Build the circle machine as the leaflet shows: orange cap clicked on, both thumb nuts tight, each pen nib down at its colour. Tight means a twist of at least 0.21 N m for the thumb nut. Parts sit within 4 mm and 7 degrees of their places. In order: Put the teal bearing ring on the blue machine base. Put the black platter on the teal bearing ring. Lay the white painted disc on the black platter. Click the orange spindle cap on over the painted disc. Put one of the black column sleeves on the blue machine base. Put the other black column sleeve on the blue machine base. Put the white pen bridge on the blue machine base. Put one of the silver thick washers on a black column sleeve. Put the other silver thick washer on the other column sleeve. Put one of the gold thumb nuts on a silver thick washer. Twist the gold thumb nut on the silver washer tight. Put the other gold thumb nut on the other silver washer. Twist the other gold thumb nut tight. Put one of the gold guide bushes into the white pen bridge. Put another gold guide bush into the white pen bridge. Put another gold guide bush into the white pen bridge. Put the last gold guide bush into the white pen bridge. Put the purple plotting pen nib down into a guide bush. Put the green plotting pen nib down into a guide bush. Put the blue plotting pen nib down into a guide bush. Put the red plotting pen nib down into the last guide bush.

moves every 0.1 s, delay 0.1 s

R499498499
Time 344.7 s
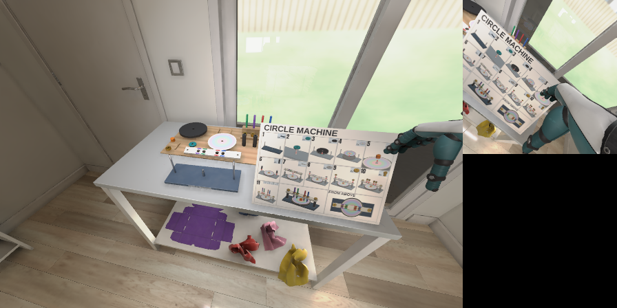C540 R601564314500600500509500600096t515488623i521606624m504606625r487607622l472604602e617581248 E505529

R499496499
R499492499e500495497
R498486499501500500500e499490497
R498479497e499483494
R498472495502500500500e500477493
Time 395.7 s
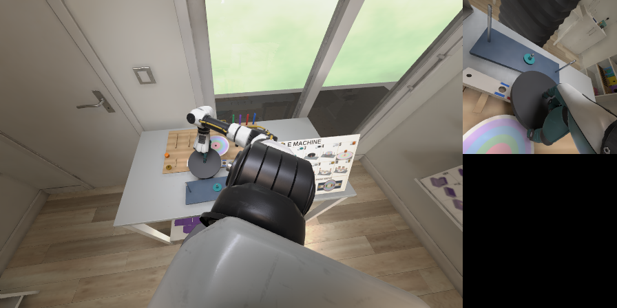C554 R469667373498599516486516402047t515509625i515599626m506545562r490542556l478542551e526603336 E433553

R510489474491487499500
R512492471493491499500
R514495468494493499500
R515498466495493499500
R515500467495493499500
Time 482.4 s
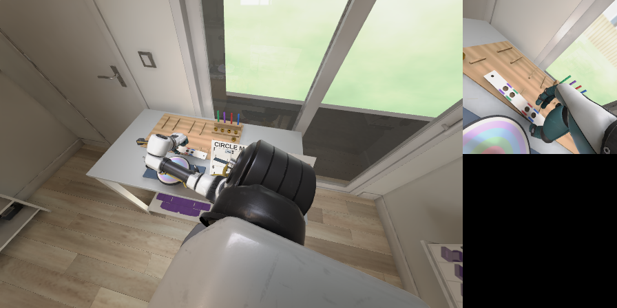C554 R432663382504599514521486597040t515519624i523574625m506575625r490540566l478539560e489624304 E433553

R500531525503511500500
R502525514502508500500
R502515505
hold
hold
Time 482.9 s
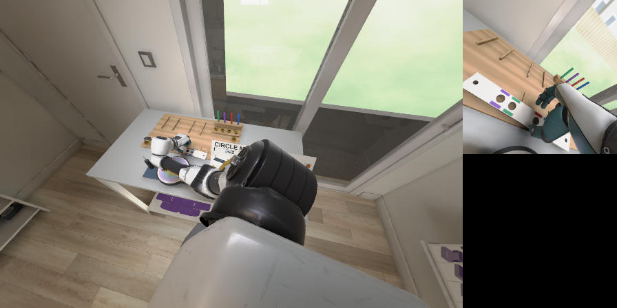C554 R432675391507598516534482592040t515519624i523574625m506575625r490540566l478539560e481619307 E433553

hold
hold
hold
R502498499
hold
R502498499
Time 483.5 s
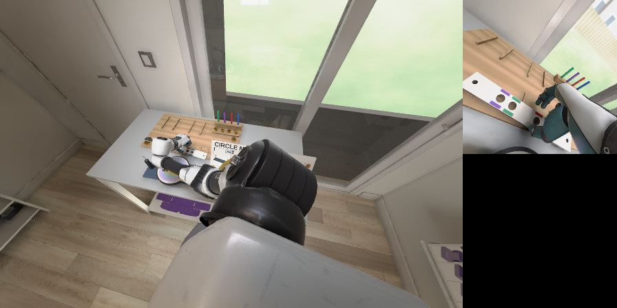C554 R432675391507598516534482592040t515519624i523574625m506575625r490540566l478539560e481620308 E433553

hold
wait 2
R500505499501500501500t500495500i500506500m501506500
R500512499
R500514499t500495500
R500510499m500501500
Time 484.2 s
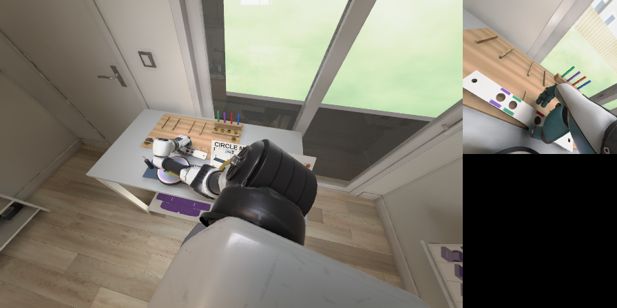C554 R432679391506598517534482592050t515514624i523580625m507580625r490540566l478539560e480619307 E433553

R500505499
hold
hold
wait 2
Rt500506500i500495500m500495500
hold
